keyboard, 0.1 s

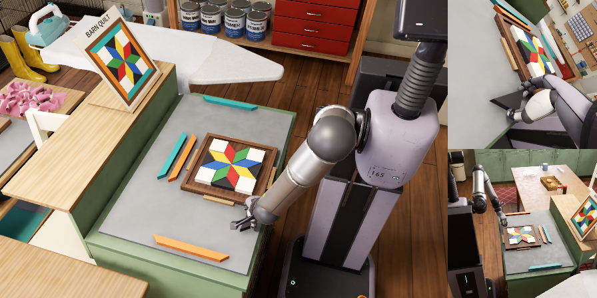R 82 966 653, 0 100 0, -14 0 99, 40, tips 13 14 105, 21 68 105, 5 64 105, -8 34 53. Base. Camera 1846, 0 71 70, 100 0 0

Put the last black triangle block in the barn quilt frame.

> r8 w1 x17 ring 0 0 -1
